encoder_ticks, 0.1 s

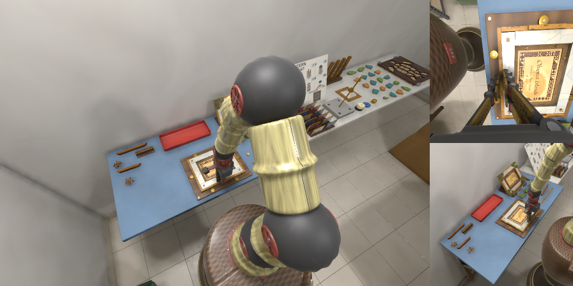R joints 13 -4 47 121 0 16 82, 346 -75 48, 0 0 -100, 100 -9 1, 9. Torso joints 268. Base. Camera 37 153 899, 50 -30 -81, -52 -86 0
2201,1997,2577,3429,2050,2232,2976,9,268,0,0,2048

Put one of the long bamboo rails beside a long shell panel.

2201,1999,2578,3428,2046,2232,2979,18,267,0,0,2048
